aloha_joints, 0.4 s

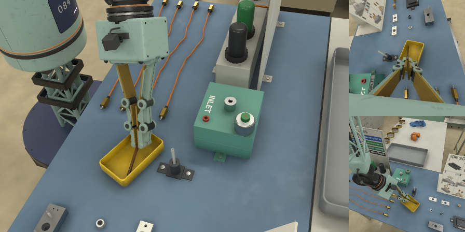R joints 26 48 139 40 -39 -141, 538 -401 42, 17 -54 -83, -95 15 -29, 4. Torso joints 165. Camera 785 -800 646, -25 59 -76, 95 30 -7
[0.453, 0.838, 2.423, 0.702, -0.687, -2.464, 0.03, 0.165]

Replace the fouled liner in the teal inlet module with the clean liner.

[0.454, 0.836, 2.421, 0.705, -0.678, -2.469, 0.08, 0.165]
